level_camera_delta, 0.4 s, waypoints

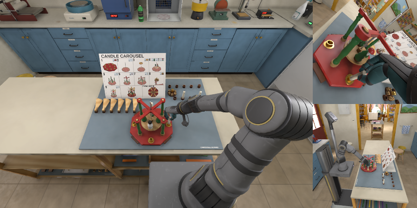R 73 624 393, 0 100 2, -86 -1 50, 6, tips 13 29 104, 20 48 105, 5 47 106. Base. Head 0 52. Camera 721, 0 78 62, 100 0 0

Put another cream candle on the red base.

R500500500500500500507t500497500i500504500m500504500 B500500500 E500500
